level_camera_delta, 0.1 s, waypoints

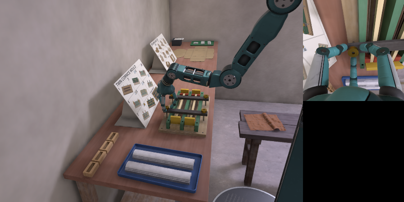R 39 612 1057, 0 100 0, 63 0 -78, 38, tips 0 -27 152, 24 14 152, -24 14 152. Base. Camera 701, -4 47 88, 100 8 0

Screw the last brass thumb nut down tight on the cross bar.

R500500499500499500501t500500499i501500500m500500499 B500500500
